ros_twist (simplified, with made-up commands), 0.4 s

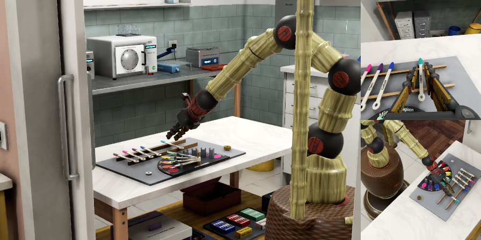R 681 106 70, 76 -1 -64, -1 -100 0, 21. Camera -993 1401 648, 76 -61 -24, -63 -78 -1

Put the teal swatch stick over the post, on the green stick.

twist: {linear: {x: 0.003, y: 0.003, z: -0.047}, angular: {x: 0.00, y: 0.00, z: 0.00}}
gripper: {position: 0.021}
